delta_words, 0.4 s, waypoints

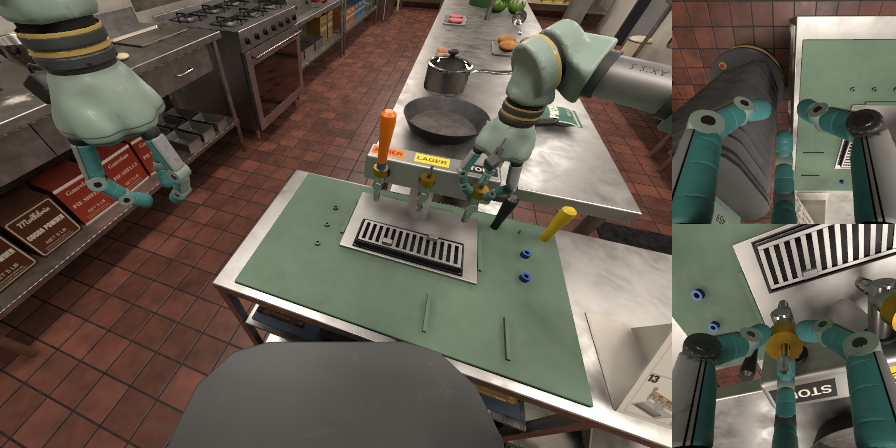R 299 369 429, 0 100 0, -40 0 92, 27, tips 0 -21 146, 21 8 146, -17 12 146. L -229 235 271, 0 100 0, -17 0 98, 28, tips 0 22 147, 19 -11 146, -19 -11 146. Base. Head 0 48. Camera 1381, 0 74 67, 100 0 0

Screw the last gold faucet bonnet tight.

R left 1 up 1 away 1 ccw 2 open 6t500496500i502501500m497502500 L right 0 close 1t500500500i499500500m500500500
